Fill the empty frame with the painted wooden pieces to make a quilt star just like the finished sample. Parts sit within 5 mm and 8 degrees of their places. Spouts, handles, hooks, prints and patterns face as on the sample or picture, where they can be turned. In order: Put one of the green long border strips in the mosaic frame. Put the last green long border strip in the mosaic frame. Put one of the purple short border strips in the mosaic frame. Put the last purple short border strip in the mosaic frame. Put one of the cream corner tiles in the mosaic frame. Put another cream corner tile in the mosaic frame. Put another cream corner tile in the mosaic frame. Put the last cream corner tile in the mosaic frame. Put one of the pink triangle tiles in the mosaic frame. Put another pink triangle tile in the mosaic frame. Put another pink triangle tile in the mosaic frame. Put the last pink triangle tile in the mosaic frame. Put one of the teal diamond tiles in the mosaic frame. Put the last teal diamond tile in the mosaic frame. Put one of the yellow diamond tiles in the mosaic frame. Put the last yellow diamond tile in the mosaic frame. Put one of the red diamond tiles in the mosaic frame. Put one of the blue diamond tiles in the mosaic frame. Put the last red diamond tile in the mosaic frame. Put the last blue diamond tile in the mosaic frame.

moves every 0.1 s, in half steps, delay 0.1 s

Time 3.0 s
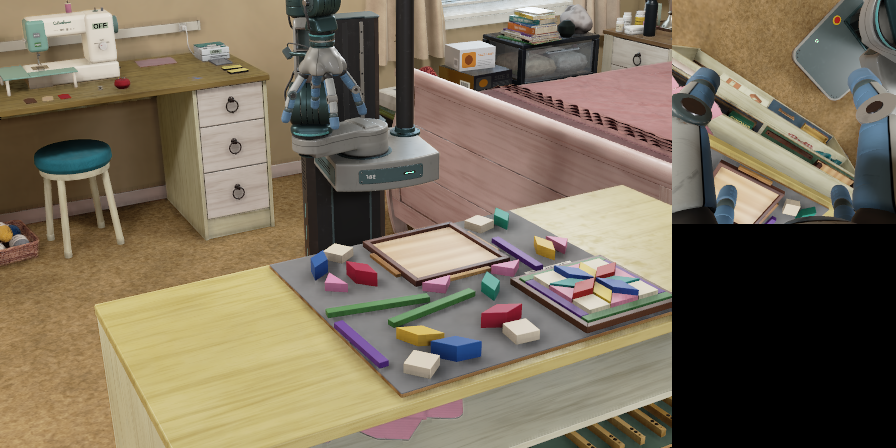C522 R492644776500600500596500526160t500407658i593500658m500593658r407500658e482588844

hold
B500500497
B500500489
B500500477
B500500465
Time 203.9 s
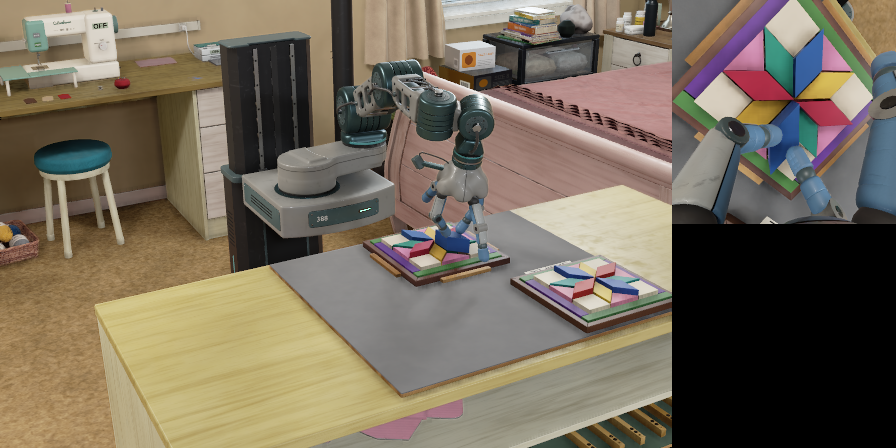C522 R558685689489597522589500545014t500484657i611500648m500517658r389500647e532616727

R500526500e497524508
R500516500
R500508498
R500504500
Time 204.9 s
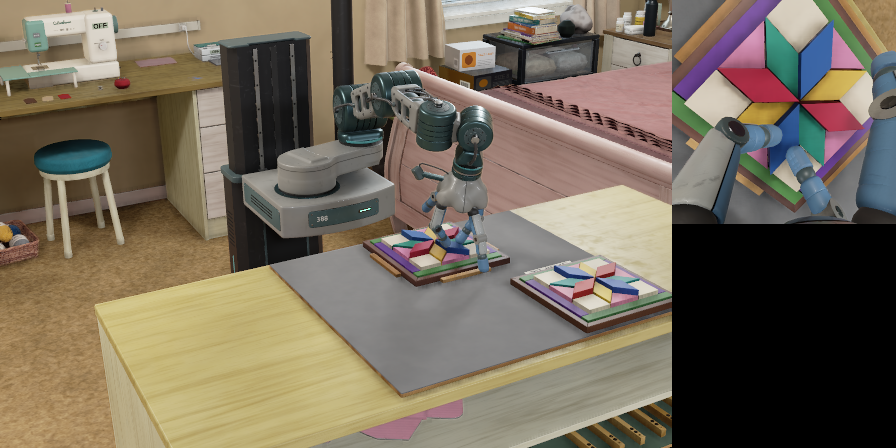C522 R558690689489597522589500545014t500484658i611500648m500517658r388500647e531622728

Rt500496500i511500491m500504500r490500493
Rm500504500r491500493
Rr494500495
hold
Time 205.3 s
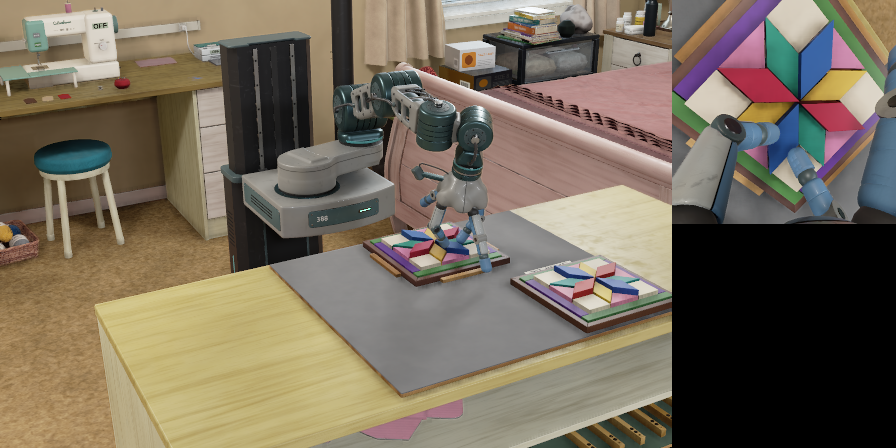C522 R558690689489597522589500545020t500480658i622500639m500519658r379500641e531622728

hold
R500494500
R500486500t500494500m500506500
R500466500t500488500m500512500
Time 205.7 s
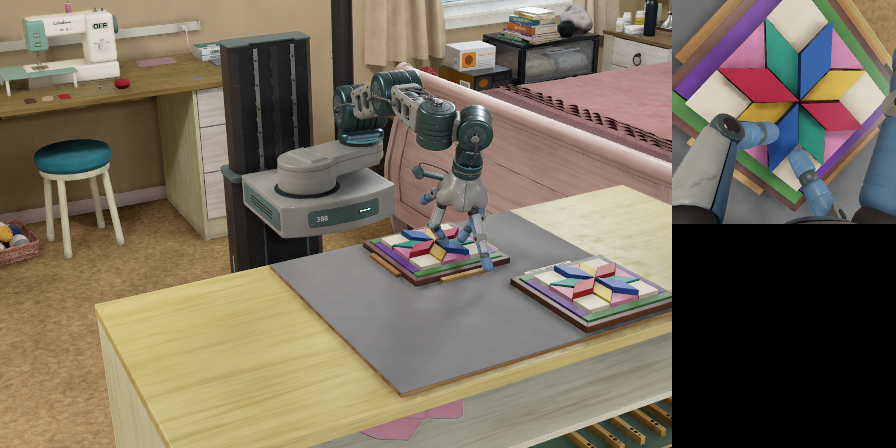C522 R558689689489597522590500545022t500479658i624500638m500520657r376500638e531621728

R496442502
R487420507496500496500
R473408514492498495500
R452400526485500491500
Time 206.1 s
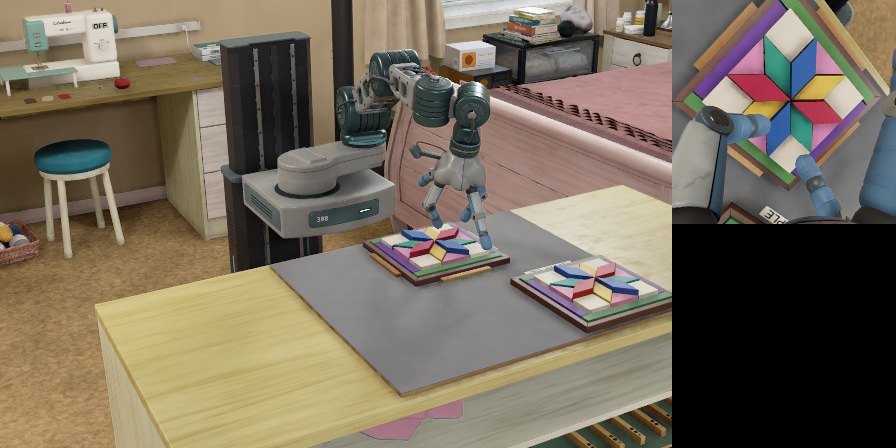C522 R557676690490598519589500545045t500468658i624500638m500531657r376500638e531611730

R439404533481500490500m500501500
R452436526485500493500
R479476512
hold
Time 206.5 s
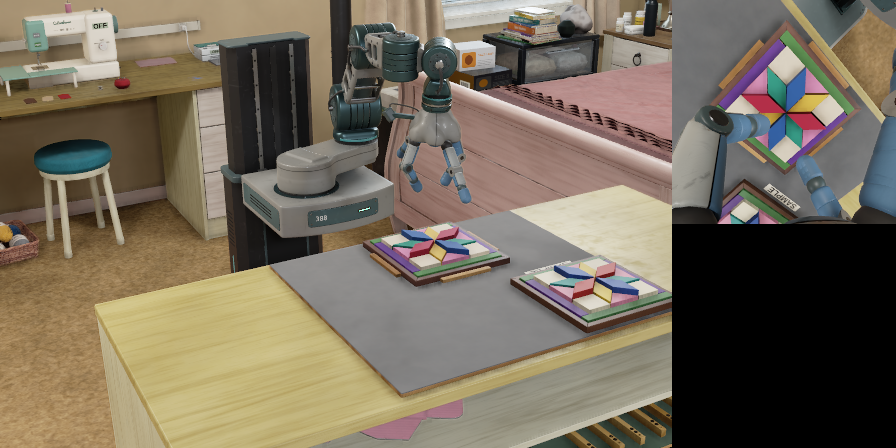C522 R547659695496600508589500545046t500468658i624500638m500532657r376500638e521599743

hold
hold
hold
hold
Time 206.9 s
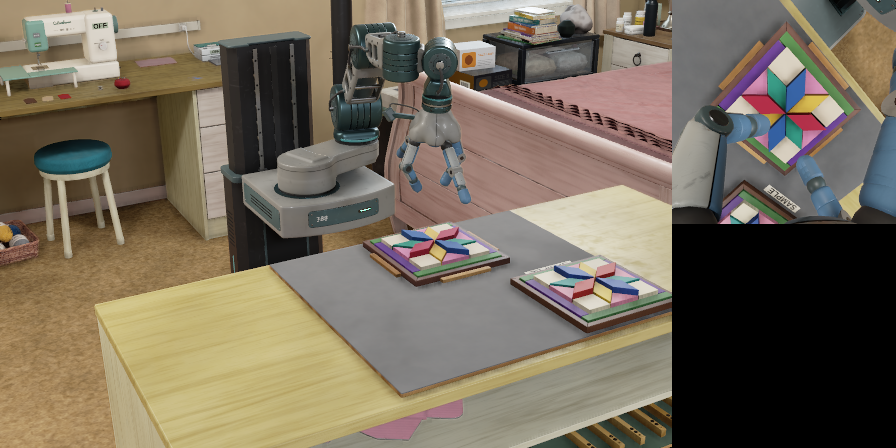C522 R547660695496600509589500545046t500468658i624500638m500533657r376500638e520599743

hold
hold
hold
hold
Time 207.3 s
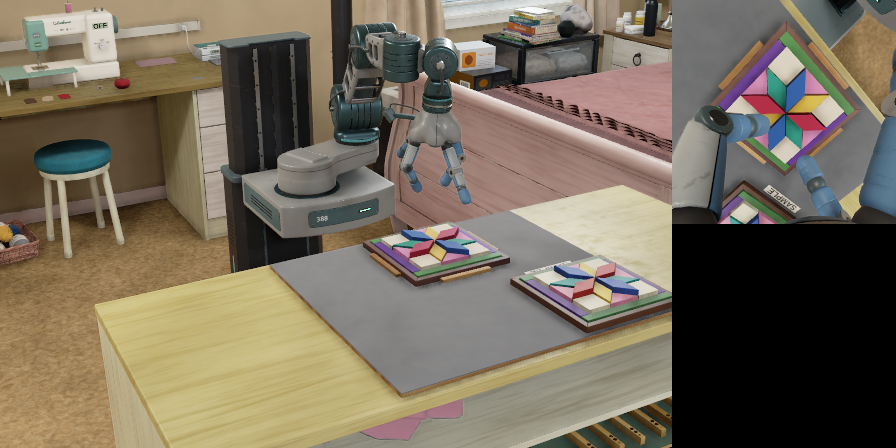C522 R547660695496600509589500545046t500468658i624500638m500533657r376500638e520599743

hold
hold
hold
hold
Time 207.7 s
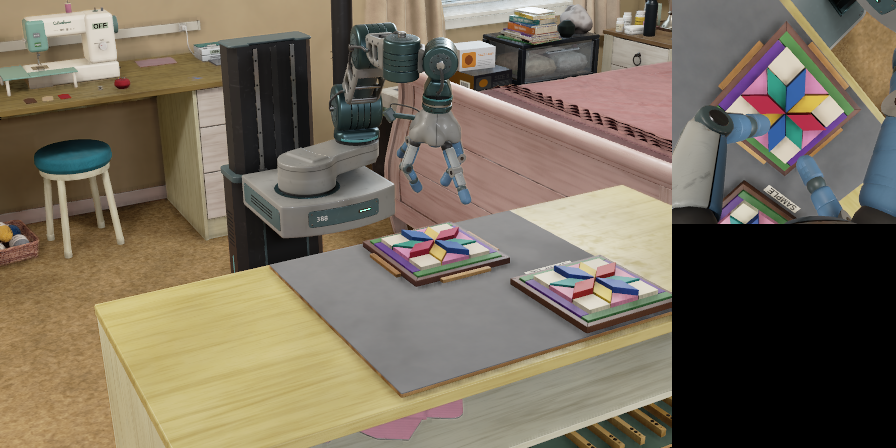C522 R547660695496600509589500545046t500468658i624500638m500533657r376500638e520599743

done
